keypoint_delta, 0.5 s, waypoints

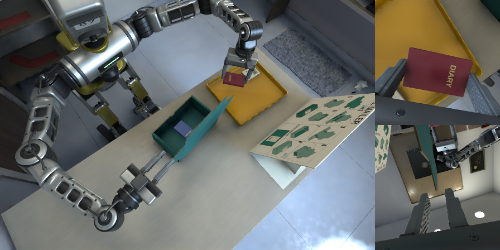R -33 603 144, 66 0 75, -75 0 66, 24. L 233 743 522, -4 97 -23, -98 1 21, 87. Base. Camera 854, 4 92 38, 100 -5 0

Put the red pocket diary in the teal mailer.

R500500500 L360494360500499536461501475 B500500500
